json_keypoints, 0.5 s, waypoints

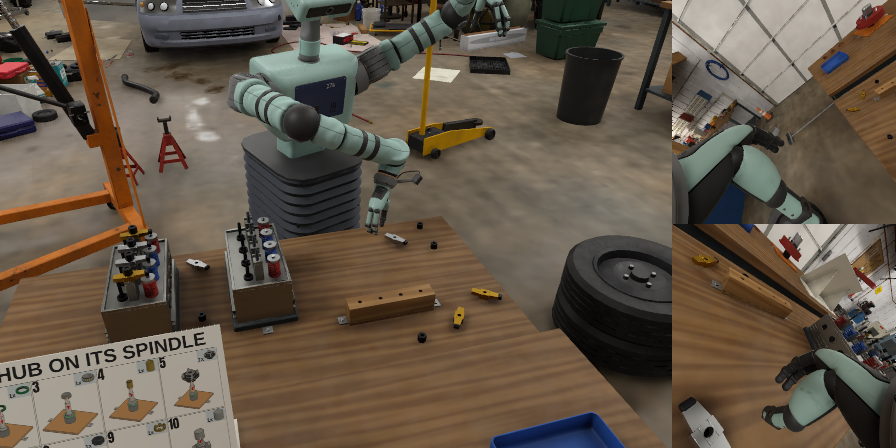R 499 -71 69, 0 0 -100, 37 -93 0, 30, tips 13 18 104, 20 61 105, 5 61 105. L 458 318 536, 0 0 -100, -100 0 0, 81, tips 13 10 103, 18 -89 104, 3 -90 105. Base. Camera 1416 -851 834, -69 48 -53, 57 82 -1
{"right": {"points": [499.2, -70.7, 189.0, 489.7, -47.5, 69.0, 508.4, -94.3, 69.0], "thumb": [12.8, 17.8, 104.2], "index": [19.8, 60.8, 105.0], "middle": [5.2, 60.8, 104.9]}, "left": {"points": [458.1, 318.1, 655.8, 408.0, 318.2, 535.6, 508.6, 318.2, 535.9], "thumb": [12.7, 10.3, 103.3], "index": [17.8, -89.0, 104.3], "middle": [3.5, -89.5, 105.2]}, "base": [0.0, 0.0, 0.000]}

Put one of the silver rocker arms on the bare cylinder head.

{"right": {"points": [505.2, -13.1, 163.6, 498.6, 11.7, 43.7, 511.5, -37.3, 43.5], "thumb": [13.0, 17.5, 104.2], "index": [19.7, 60.9, 104.9], "middle": [5.2, 59.8, 104.3]}, "left": {"points": [458.1, 318.1, 655.7, 408.0, 318.2, 535.6, 508.6, 318.1, 535.8]}}
